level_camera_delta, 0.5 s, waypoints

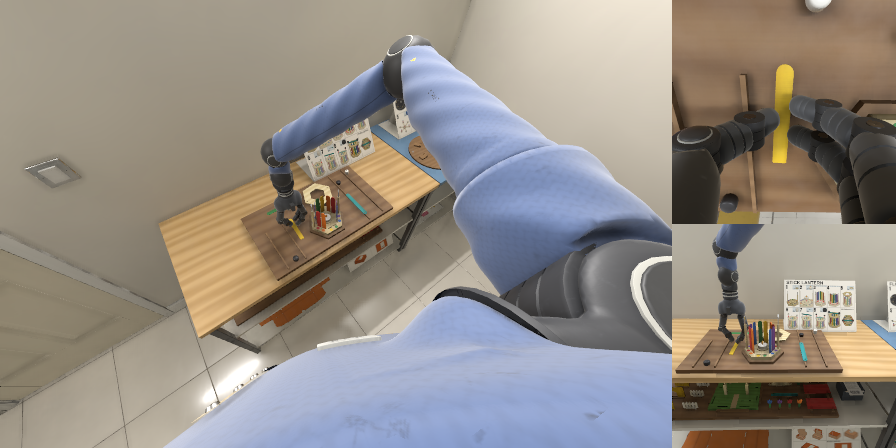R -186 836 591, 1 100 -2, 84 0 54, 7, tips 0 -16 177, 15 14 178, -15 14 178. Base. Head -20 55. Camera 898, 0 82 57, 100 0 0

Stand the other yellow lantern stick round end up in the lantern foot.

R500525500500500500501t500500500i500500500m500501500 E501500
